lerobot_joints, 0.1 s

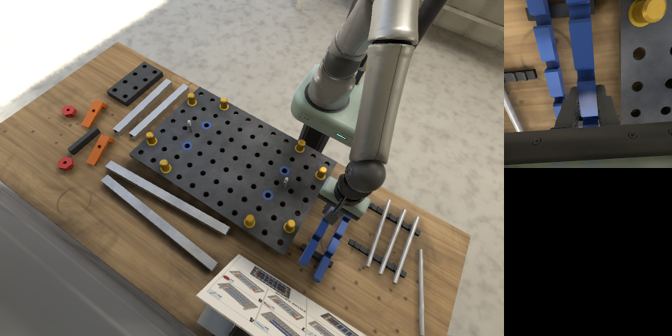R joints -17 24 9 112 -6 44 31, 464 191 86, 0 0 -100, -3 -100 0, 20. Torso joints 520. Base. Camera 838 110 807, -45 -21 -87, -52 85 7
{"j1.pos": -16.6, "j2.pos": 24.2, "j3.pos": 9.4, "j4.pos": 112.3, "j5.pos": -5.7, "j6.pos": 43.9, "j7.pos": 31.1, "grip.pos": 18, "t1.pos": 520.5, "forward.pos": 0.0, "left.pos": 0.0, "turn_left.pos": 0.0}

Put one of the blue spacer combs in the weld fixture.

{"j1.pos": -16.3, "j2.pos": 20.6, "j3.pos": 8.1, "j4.pos": 112.2, "j5.pos": -4.1, "j6.pos": 47.4, "j7.pos": 35.0, "grip.pos": 0, "t1.pos": 520.6, "forward.pos": 0.0, "left.pos": -0.2, "turn_left.pos": 0.0}
